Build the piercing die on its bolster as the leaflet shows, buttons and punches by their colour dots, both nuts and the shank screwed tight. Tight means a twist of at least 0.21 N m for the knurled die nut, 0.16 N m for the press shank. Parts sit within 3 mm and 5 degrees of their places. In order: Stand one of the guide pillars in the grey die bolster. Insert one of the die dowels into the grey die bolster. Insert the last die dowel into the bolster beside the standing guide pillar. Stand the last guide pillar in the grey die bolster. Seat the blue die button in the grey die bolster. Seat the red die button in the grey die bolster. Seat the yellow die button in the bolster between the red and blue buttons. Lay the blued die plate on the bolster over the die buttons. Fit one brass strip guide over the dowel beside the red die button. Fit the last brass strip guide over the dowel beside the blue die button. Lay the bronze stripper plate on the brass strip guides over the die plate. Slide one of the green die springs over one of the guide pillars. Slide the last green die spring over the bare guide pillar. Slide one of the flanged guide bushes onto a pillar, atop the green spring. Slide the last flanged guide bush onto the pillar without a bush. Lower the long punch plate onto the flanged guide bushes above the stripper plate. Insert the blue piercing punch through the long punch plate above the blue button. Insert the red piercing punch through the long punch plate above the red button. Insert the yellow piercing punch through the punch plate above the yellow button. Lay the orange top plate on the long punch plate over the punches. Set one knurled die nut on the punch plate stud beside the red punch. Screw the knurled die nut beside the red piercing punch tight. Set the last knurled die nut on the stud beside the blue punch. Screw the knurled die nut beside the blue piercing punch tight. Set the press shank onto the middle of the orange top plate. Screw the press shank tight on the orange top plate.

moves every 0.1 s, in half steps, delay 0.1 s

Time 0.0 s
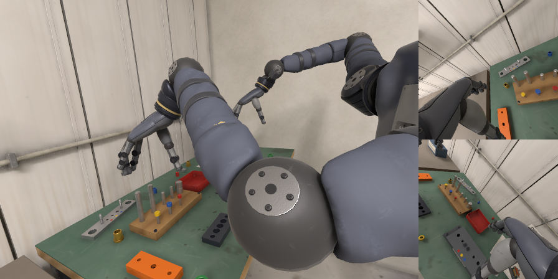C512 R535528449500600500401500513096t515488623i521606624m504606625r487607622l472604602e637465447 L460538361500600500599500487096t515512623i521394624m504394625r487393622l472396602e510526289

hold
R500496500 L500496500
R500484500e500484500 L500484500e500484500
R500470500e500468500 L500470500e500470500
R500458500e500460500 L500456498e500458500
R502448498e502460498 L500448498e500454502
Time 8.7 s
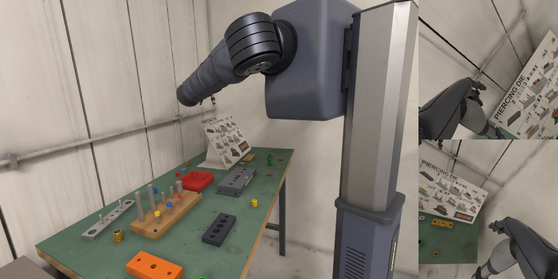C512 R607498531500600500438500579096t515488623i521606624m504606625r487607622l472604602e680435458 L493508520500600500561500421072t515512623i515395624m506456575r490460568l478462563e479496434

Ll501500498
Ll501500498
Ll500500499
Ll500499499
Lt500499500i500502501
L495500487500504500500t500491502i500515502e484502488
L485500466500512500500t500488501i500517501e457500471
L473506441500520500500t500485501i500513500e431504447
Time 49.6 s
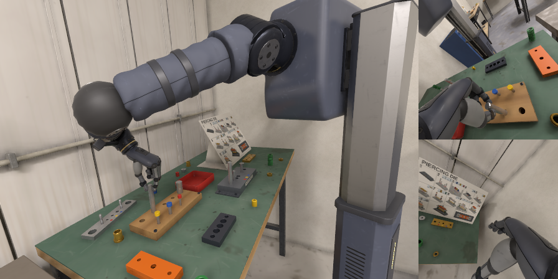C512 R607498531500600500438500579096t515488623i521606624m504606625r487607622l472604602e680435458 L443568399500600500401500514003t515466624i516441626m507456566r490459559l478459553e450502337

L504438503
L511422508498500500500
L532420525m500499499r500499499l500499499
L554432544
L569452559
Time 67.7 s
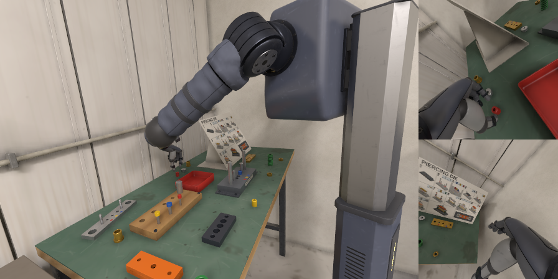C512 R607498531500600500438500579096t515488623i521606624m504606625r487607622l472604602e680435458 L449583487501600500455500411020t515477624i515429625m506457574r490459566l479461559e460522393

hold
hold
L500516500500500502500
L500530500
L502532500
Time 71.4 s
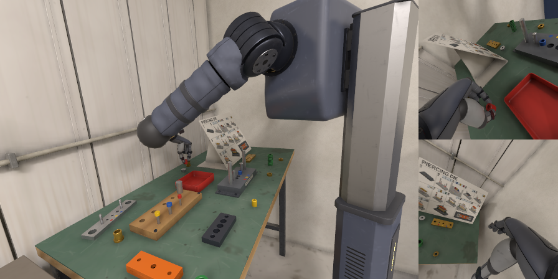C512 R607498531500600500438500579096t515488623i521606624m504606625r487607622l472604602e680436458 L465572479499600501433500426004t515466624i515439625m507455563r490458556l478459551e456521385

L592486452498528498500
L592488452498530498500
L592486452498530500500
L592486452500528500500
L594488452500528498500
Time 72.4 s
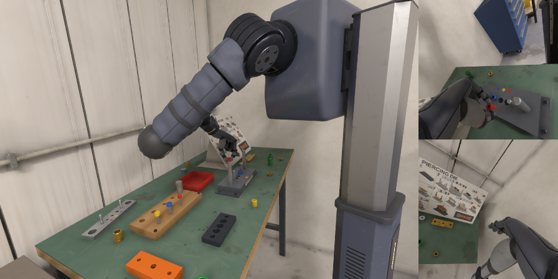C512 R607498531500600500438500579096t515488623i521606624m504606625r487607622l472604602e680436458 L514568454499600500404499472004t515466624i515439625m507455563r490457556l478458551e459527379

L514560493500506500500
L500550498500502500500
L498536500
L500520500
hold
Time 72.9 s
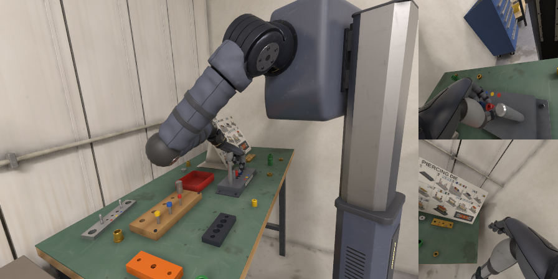C512 R607498531500600500438500579096t515488623i521606624m504606625r487607622l472604602e680436458 L520582451499600500402500479004t515466624i515439625m507455563r490457556l478458551e464532378

hold
hold
L496500499
L496504499
L498506500
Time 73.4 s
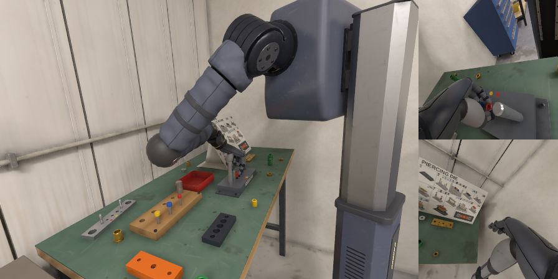C512 R607498531500600500438500579096t515488623i521606624m504606625r487607622l472604602e680436458 L519583451499600501402500479004t515466624i515439625m507455563r490457556l478458551e464532378

L500506500
L500508500
L500508500
L500508500
L500508500
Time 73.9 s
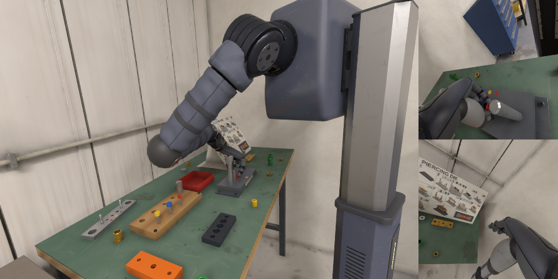C512 R607498531500600500438500579096t515488623i521606624m504606625r487607622l472604602e680436458 L519584451500600501402500479004t515466624i515439625m507455563r490457556l478458551e464533377

hold
hold
hold
Lt501493498i501507498
Lt501500500i500501500
Lt500502500i500499500
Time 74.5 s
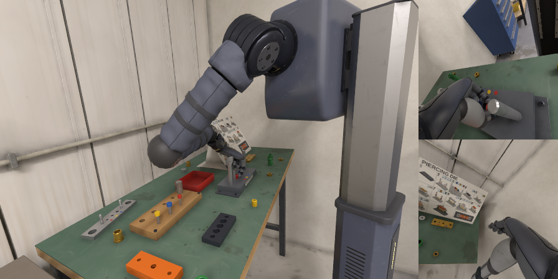C512 R607498531500600500438500579096t515488623i521606624m504606625r487607622l472604602e680436458 L519585451499600501402500479004t515466624i515439625m507455563r490457556l478458551e464533377

Lt500502500i500497500
Lt500503500i500496500
Lt500508500i500492500m500500502r500501502l500501501
Lm500503504r500503503l501503503
Lm500501509r500501505l500501504
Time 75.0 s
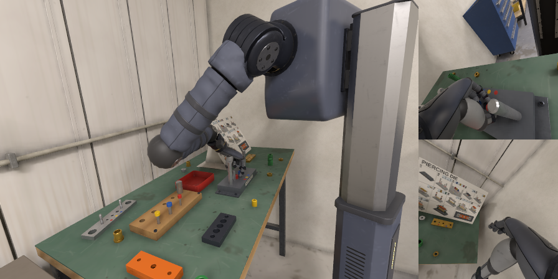C512 R607498531500600500438500579096t515488623i521606624m504606625r487607622l472604602e680436458 L519585451499600501402500479014t515473624i515432625m507455564r490458557l478459551e464533377

Lm500501507r500501503l500501503
Lm499499506r500500502l501501506
Lt500501500m499499503r500499504
Lm500500502r500500504
Lm500500502
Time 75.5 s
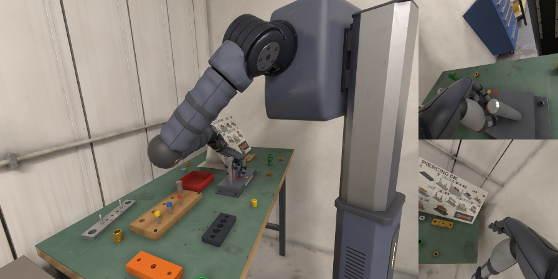C512 R607498531500600500438500579096t515488623i521606624m504606625r487607622l472604602e680436458 L519585451499600501402500479019t515477624i515429625m506457573r490459562l479461558e464533377

hold
L500488500r500501501
L500466500
L498442498500502500500r500501501e480478508
L499422496498504500500r500500501
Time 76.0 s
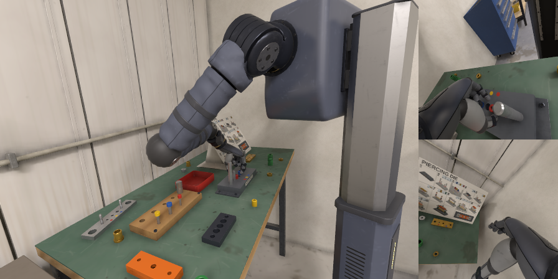C512 R607498531500600500438500579096t515488623i521606624m504606625r487607622l472604602e680436458 L519582451499600501402500479019t515477624i516429625m506457574r490460565l479461559e464532378

L503414484498508500500
L507412465500510500500
L513426439500512500500
L517448418498514500500
L518470406498514498500
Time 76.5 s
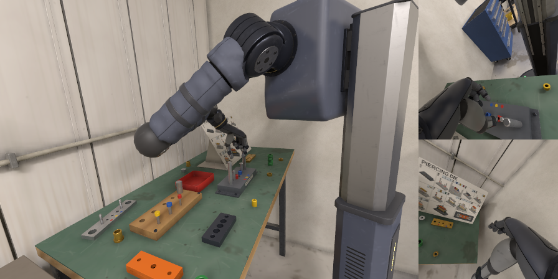C512 R607498531500600500438500579096t515488623i521606624m504606625r487607622l472604602e680436458 L521559442499600501401499488019t515477624i516429625m506457574r490460566l479461559e457525377

L519488400498514498500
L519508400498514500500
L520530404498514500500
L518552416498514500500
L514572433500514500500
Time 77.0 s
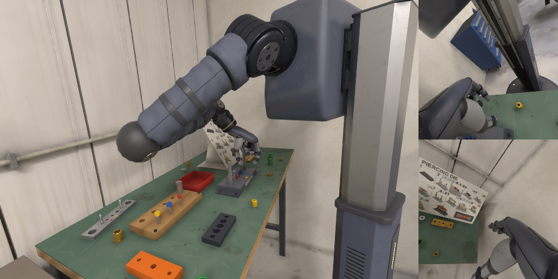C512 R607498531500600500438500579096t515488623i521606624m504606625r487607622l472604602e680436458 L527561415500600500400500501019t515477624i516429625m506457574r490460566l479461559e455522359

L509582455500514500500
L506580473498512500500
L501570486498510500500
L501554494500508500500
L500534498
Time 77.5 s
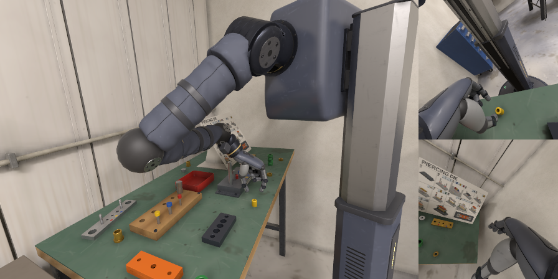C512 R607498531500600500438500579096t515488623i521606624m504606625r487607622l472604602e680436458 L529581406500600499401500512019t515477624i516429625m506457574r490460566l479461559e458525350

L500514500
hold
L500500500
hold
L500508502
L499520504
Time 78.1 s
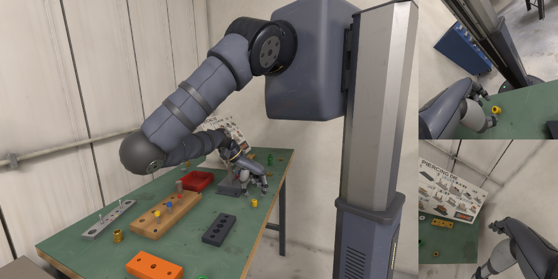C512 R607498531500600500438500579096t515488623i521606624m504606625r487607622l472604602e680436458 L529584406500600500401500513019t515477624i516429625m506457574r490460566l479461559e459526350

L500528502500500498500
L498528500
L500520500
hold
hold
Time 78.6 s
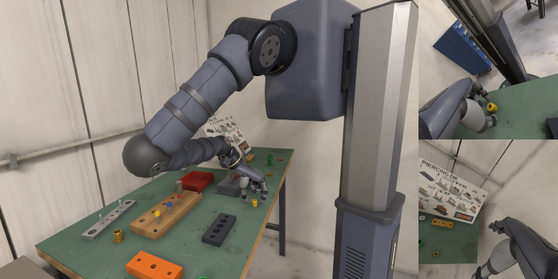C512 R607498531500600500438500579096t515488623i521606624m504606625r487607622l472604602e680436458 L529591406501600500401501513019t515477624i516429625m506457574r490460566l479461559e461528350

hold
Lt500496500i500505500
hold
Lt500496500i500505500
Lt500496500i500505500
Li500505500
Lt500496500i500505500
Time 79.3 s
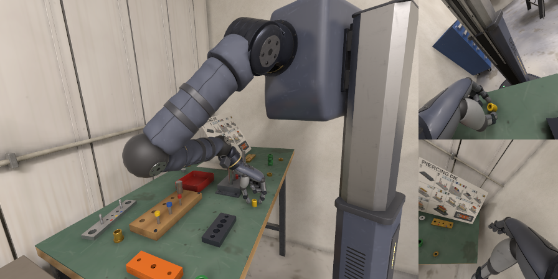C512 R607498531500600500438500579096t515488623i521606624m504606625r487607622l472604602e680436458 L529590406501600500401501513012t515472624i516435626m506457574r490460566l479461559e461528350

Lt499496500i500506500
Li500506500
Lt500498500i500504499
Lt501492498i501509497m500500498r500500498l500499499
Lt502486495i503513494m500500497r500500497l500500497
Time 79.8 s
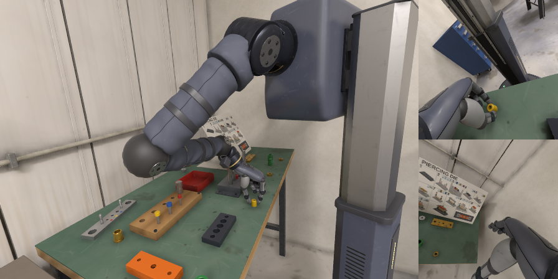C512 R607498531500600500438500579096t515488623i521606624m504606625r487607622l472604602e680436458 L529590406501600500401501513007t515470625i515440626m506457574r490460566l479461559e461528350

Lt502484494i503514494l501500497
Lt502483494i503516494m500500497r500500497l501500497
Lt502484495m500500497r500500497
Lm500500497l500500498
Lm500500497r500500497l500500498
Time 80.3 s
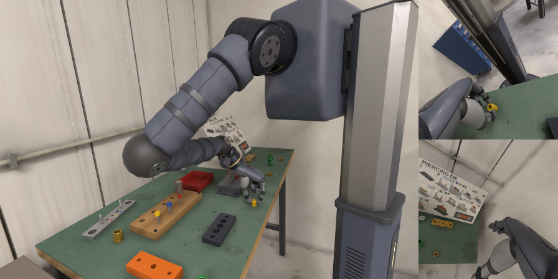C512 R607498531500600500438500579096t515488623i521606624m504606625r487607622l472604602e680436458 L529590406501600500401501513005t515468624i517441625m506456570r490460562l479461555e461528350

hold
L500492500m500500497r500499497l500499498
L500476500
L499456504m500500497l500499498
L498438510m500500497r499499498l500499499
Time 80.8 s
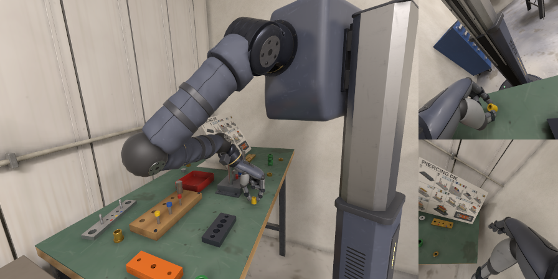C512 R607498531500600500438500579096t515488623i521606624m504606625r487607622l472604602e680436458 L529587406501600500401501513005t515468624i517441625m506456566r490459558l479460552e460527350

L497428524
L495426544
L494434566m500499499r500498499l500499499
L493452582
L491472592
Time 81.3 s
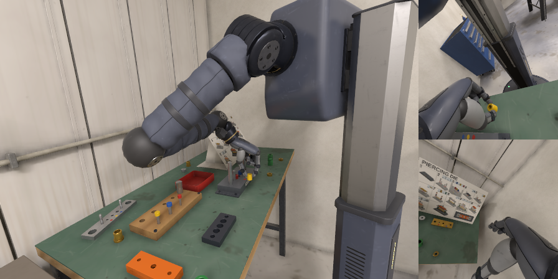C512 R607498531500600500438500579096t515488623i521606624m504606625r487607622l472604602e680436458 L527569418501600500401501513005t516468624i517441625m506456563r490458556l478458551e457525360

L490486598
L489498600502500502500
L490508598
L491520592
L493532584
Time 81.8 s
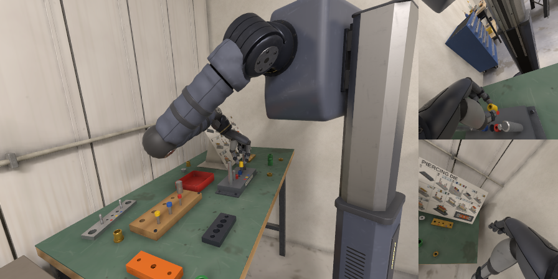C512 R607498531500600500438500579096t515488623i521606624m504606625r487607622l472604602e680436458 L525567442500600500401500513005t516468624i517441625m506455563r490457556l478458550e460527383

L495544564
L496554538
L497550516t503484495
L499540504
L500526500
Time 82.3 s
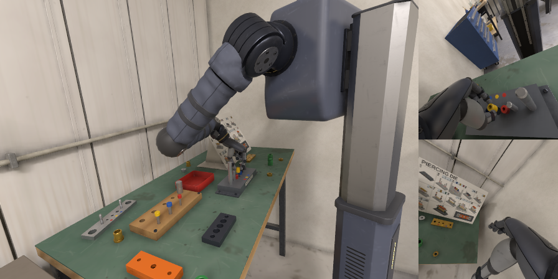C512 R607498531500600500438500579096t515488623i521606624m504606625r487607622l472604602e680436458 L523580457500600500401500513005t516468624i517441625m506455563r490457556l478458550e467530393

hold
hold
hold
hold
L500502500
L498504502
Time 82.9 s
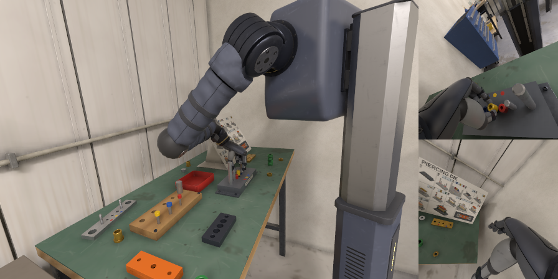C512 R607498531500600500438500579096t515488623i521606624m504606625r487607622l472604602e680436458 L523582457500600500401500513005t517468624i517441625m506455563r490457556l478458550e467531392

L500506502
L500506502
L500508500
L500508498
L500508498
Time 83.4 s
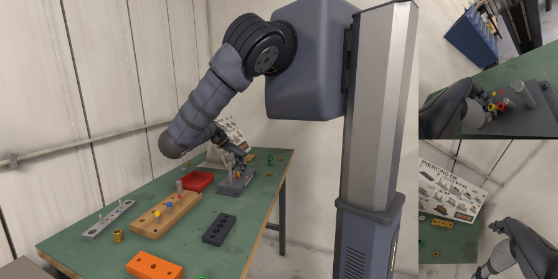C512 R607498531500600500438500579096t515488623i521606624m504606625r487607622l472604602e680436458 L523584457500600500401500513005t517468624i517441625m506455563r490457556l478458550e468532393

L500508500
hold
hold
hold
L498502500t500492498i500508498
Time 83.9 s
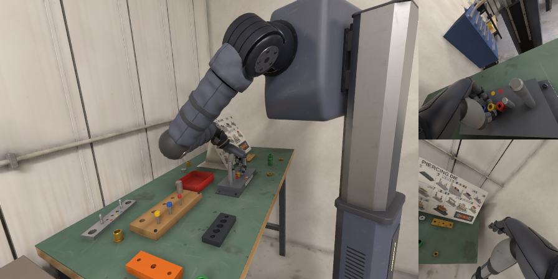C512 R607498531500600500438500579096t515488623i521606624m504606625r487607622l472604602e680436458 L523585457500600500401500513005t517468624i517441625m506455563r490457556l478458550e468532393

Lt499500500i500501500
L496500499t500502500i500499500
L496500501t500503500i500498500
Lt500503500i500497500
L498498500t500505500i500492499m500500502r500501502l500501501
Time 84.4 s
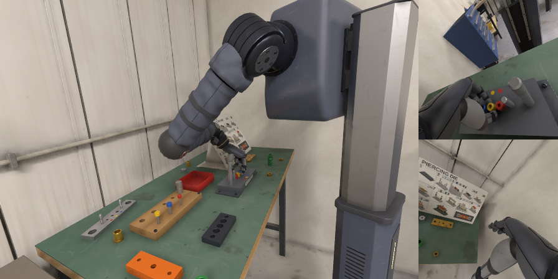C512 R608498531500600500438500579096t515488623i521606624m504606625r487607622l472604602e680436458 L522585457500600500401500513009t517471624i516438626m506455563r490457556l478458550e468532392

L500484500500502500500t499503500i499492499m500503504r500504503l501502505
L500468500t499502500i499494499m500501507r500501505l500501504
L501456496500504500500t499501500i499499500m500500506r500501504l501502504
L501452494m500500506r500499505l501501504
L500458492498504500500m500500505r500501505l501501504
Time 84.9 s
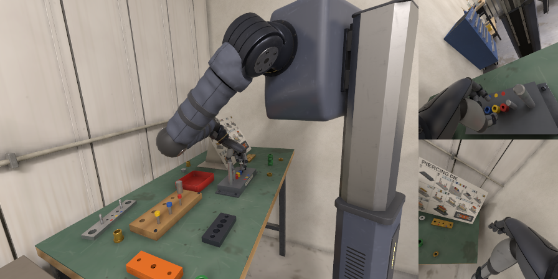C512 R607498531500600500438500579096t515488623i521606624m504606625r487607622l472604602e680436458 L522578457500600501401499516016t516475624i515430625m506457570r490459561l478461555e467530393

L500468492m500500502
L501482496m500499502r500500502l500500502
Lt499500500r500500501
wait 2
Lt500501501i500498501m500500501
Lt500509502i500489502m499499512r500501505l500500501
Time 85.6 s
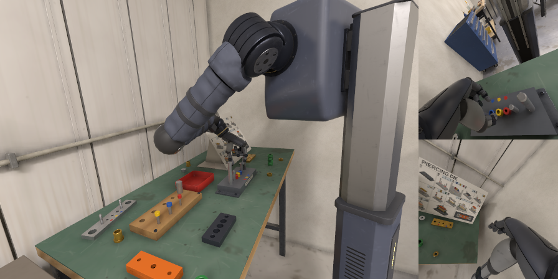C512 R607498531500600500438500579096t515488623i521606624m504606625r487607622l472604602e680436458 L522572456500600500401500517016t515475624i515431625m506456574r490460566l479461560e465528394

Lt500522502i500476501m498491532r499499525l501503513
Lt500531499i502473499m497462546r497474550l499491538
Lt500528497i505477497m497441537r497444550l494459547
Li506486497m499448518r499443529l491437529
Lm501474502r500462506l494449506
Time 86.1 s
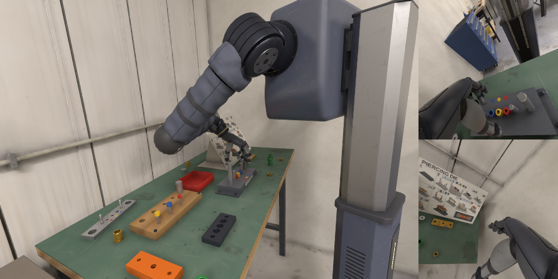C512 R607498531500600500438500579096t515488623i521606624m504606625r487607622l472604602e680436458 L522572456500600500401500517077t515505625i517402626m503423622r488437616l478452599e465528394

Lm501490499r500480498l499475495
Li500499500l501490495
L497488495500502498500t500493501i500513501m500509500r500508499l501506503
L496468489500504498500t500489501i500516501m500513500r500511500l500506503
L490454469500506500500t500485501m500513501r500511500l500505503
